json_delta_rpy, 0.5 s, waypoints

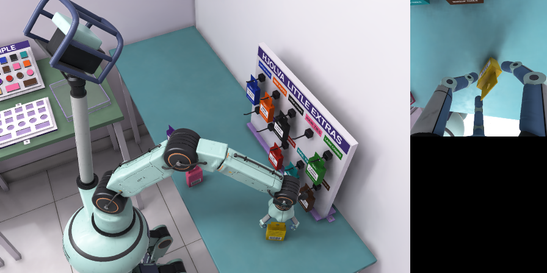R 473 -300 926, 7 12 -99, -49 -86 -14, 63, tips 0 -10 147, 47 27 147, -47 28 146. Base. Camera -35 -839 2231, 26 59 -76, 91 -42 -2

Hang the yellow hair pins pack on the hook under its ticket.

{"arm": {"position": {"x": 0.2, "y": -0.2, "z": -28.4}, "rotation": {"roll": -0.1, "pitch": -0.1, "yaw": 0.0}, "index": {"index_x": -0.3, "index_y": -0.1, "index_z": 0.0}, "middle": {"middle_x": -0.4, "middle_y": -0.1, "middle_z": 0.1}}, "base": {"forward": 0.1, "left": 0.0, "turn_left": 0.0}}
